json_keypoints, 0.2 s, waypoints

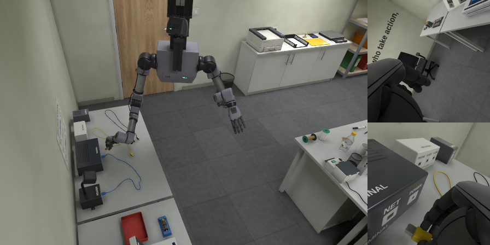R 291 -502 58, 9 -25 -96, -84 -54 7, 11, tips 15 34 124, 22 61 125, 5 60 125, -12 42 56, -28 39 51. L 416 401 427, 14 41 -90, -99 3 -14, 96, tips 15 12 123, 26 -105 124, 5 -106 125, -16 -106 122, -40 -102 103. Base. Camera 1689 -27 1535, -76 5 -65, 1 100 6
{"right": {"points": [281.1, -471.2, 173.7, 304.6, -493.2, 57.1, 278.3, -510.1, 59.2], "thumb": [14.5, 33.9, 124.0], "index": [21.7, 60.7, 124.9], "middle": [5.0, 59.9, 125.1], "ring": [-11.7, 42.1, 55.7], "little": [-27.6, 39.4, 51.0]}, "left": {"points": [398.8, 352.7, 535.5, 358.3, 403.3, 419.0, 473.1, 399.2, 435.1], "thumb": [15.0, 12.0, 123.1], "index": [25.9, -105.4, 124.4], "middle": [5.0, -106.2, 125.3], "ring": [-16.1, -106.3, 121.7], "little": [-39.7, -102.0, 103.2]}, "base": [0.0, 0.0, 0.000]}

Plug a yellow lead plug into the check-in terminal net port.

{"right": {"points": [290.6, -488.7, 170.2, 304.3, -507.7, 52.1, 286.3, -516.4, 53.1], "thumb": [17.3, 57.2, 114.7], "index": [20.7, 49.1, 120.4], "middle": [5.0, 48.2, 119.5], "ring": [-11.6, 42.1, 55.7], "little": [-27.3, 39.1, 51.8]}, "left": {"points": [398.9, 352.8, 535.5, 358.3, 403.4, 419.1, 473.1, 399.4, 435.1], "thumb": [15.0, 11.9, 123.1]}, "base": [0.1, -0.1, 0.000]}
